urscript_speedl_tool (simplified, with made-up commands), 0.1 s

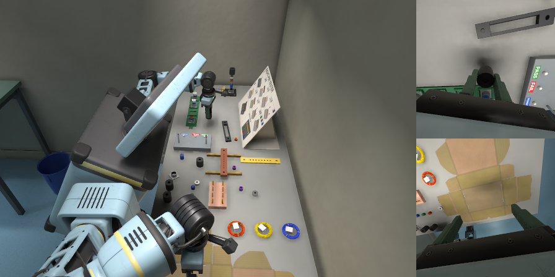R -34 706 332, 0 100 0, -4 0 -100, 110. L 1 911 1273, 1 100 0, -32 1 -95, 34. Base. Camera 983, 0 65 76, 100 0 0

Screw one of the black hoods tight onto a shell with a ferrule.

right: speedl(in_tool([0.000, 0.000, 0.000, 0.00, 0.00, 0.00]), a=5)
right: rq_move(0)
left: speedl(in_tool([-0.063, -0.092, -0.078, -0.02, -0.06, -0.39]), a=5)
left: rq_move(186)
set_base([0.000, 0.000, 0.00])
